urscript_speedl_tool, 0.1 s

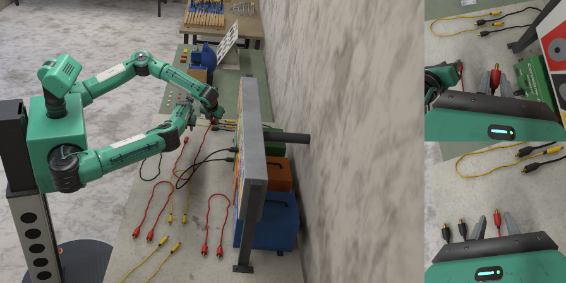R -57 1198 1808, 7 87 49, 99 0 -14, 43. L 82 1080 1714, 18 88 45, 90 3 -43, 22. Base. Camera 1287, 4 58 82, 100 -7 0

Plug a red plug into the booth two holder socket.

speedl(in_tool([-0.058, 0.004, 0.103, -0.04, -0.01, 0.08]), a=5) # right
rq_move(156) # right
speedl(in_tool([0.000, 0.000, 0.000, 0.00, 0.00, 0.00]), a=5) # left
rq_move(255) # left
set_base([0.000, 0.000, 0.00])
